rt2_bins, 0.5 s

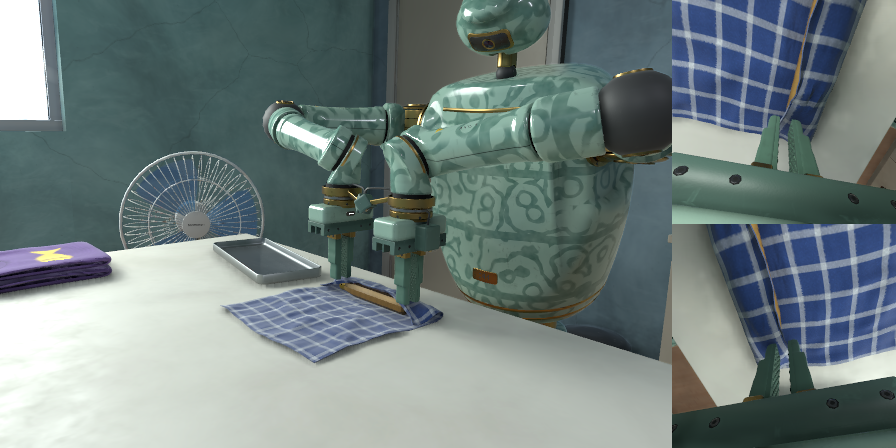R 462 -85 40, 0 -1 -100, 100 1 0, 12. L 463 82 40, 0 0 -100, -100 -2 0, 12. Base. Camera 1022 625 288, -60 -78 -18, -79 61 1

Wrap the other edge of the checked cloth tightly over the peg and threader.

0 148 128 127 128 128 128 228 147 129 127 128 128 128 228 128 128 128
